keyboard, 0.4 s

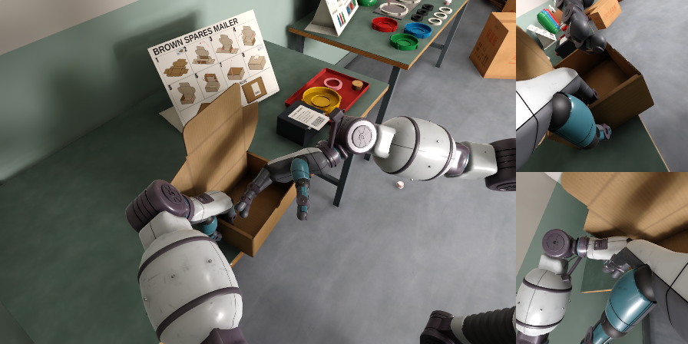R 25 564 416, -35 17 -92, -84 38 39, 119, tips 22 -14 152, 30 130 153, 6 130 155. L -98 725 466, 3 100 3, -57 4 -82, 3, tips 23 -49 152, 30 -73 154, 6 -72 154. Base. Camera 1540, 0 74 68, 100 0 0

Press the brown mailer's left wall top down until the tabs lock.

R> d10 r5 w26 i12 q10 j6 x1 L> x3
